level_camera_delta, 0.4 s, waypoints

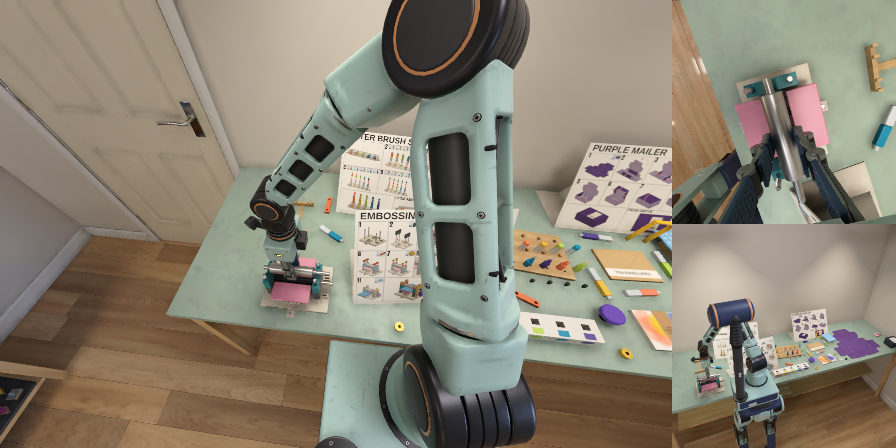R -119 623 317, -1 100 0, 12 0 99, 29. Base. Head 6 53. Camera 755, 0 80 60, 100 0 0

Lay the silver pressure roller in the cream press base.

R500506500500500500492 B500500500
